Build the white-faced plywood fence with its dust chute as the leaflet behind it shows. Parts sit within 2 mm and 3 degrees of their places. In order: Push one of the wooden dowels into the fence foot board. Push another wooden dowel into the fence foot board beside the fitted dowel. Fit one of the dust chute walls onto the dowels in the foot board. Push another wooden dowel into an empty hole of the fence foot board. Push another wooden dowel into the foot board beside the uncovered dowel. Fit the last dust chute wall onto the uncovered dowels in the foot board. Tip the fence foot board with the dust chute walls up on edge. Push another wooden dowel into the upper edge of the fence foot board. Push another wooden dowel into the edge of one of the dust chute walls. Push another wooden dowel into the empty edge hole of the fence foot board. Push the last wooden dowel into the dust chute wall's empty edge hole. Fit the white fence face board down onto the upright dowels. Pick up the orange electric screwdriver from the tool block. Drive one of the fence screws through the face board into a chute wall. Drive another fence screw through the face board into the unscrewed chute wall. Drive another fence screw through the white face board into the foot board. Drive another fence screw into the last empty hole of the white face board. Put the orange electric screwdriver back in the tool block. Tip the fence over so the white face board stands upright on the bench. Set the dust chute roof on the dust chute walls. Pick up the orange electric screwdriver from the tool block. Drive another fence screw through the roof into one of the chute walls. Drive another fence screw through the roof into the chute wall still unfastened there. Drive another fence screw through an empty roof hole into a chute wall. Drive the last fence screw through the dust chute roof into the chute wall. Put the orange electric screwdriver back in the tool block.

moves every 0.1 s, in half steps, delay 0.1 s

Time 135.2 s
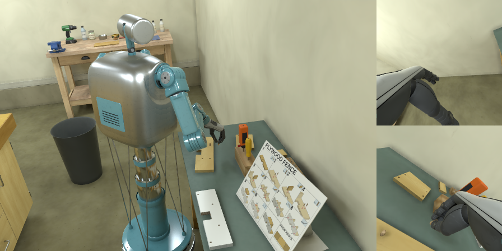C528 R521738647503600502599497485000t516537624i524552626m506552625e492693576 L443689760500600500439500421096t515512623i521394624m504394625e362672743

R424520574498468503500e485526554
R423518561496474502500
R435520543497480501500
R462526522
R487528506
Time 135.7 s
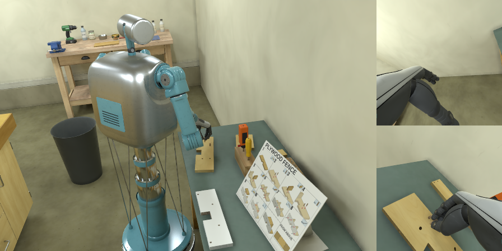C528 R503743665501600500599499512000t516537624i524552626m506552625e488700590 L443689760500600500439500421096t515512623i521394624m504394625e362672744

R497522501
R500514500
hold
R500502500
hold
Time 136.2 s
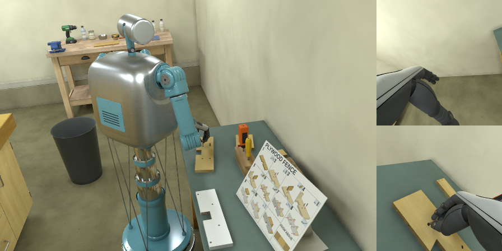C528 R501748666500600500599500513000t516537624i524552626m506552625e487701590 L443689760500600500439500421096t515512623i521394624m504394625e362672744

hold
hold
R497506501499498497500
R496514502499498495500
R497516501499500495500
R500512500
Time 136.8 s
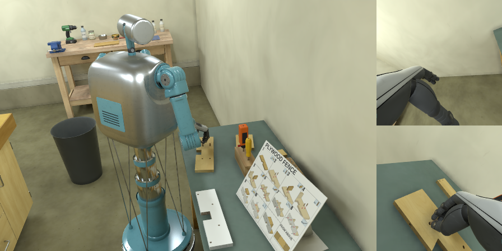C528 R500750666503600499599497514000t516537624i524552626m506552625e486701590 L443689760500600500439500421096t515512623i521394624m504394625e362672744

R500508500
hold
R500502500
hold
R500502500
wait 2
Rt500501500i500499499m500501500
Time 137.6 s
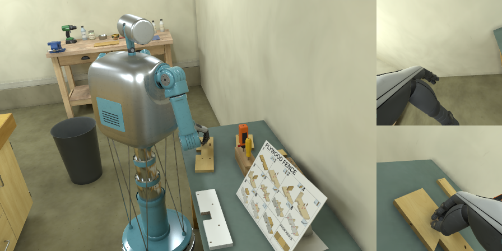C528 R500752666504600499599497513000t516538624i524552626m506552625e486701591 L443689760500600500439500421096t515512623i521394624m504394625e362672744

Rt500498500i500504500m500505500
Rt500494501i501509500m500510501
Rt500493501i501510500m500511501
Ri500508500
Rm500503500
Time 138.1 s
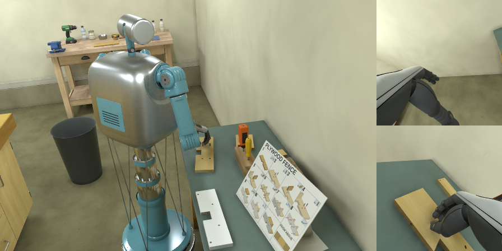C528 R500752666503600499599497513015t515532625i525561625m506562626e486701591 L443689760500600500439500421096t515512623i521394624m504394625e362672744

hold
hold
R500494500
R502486501
R503480499
R504478500
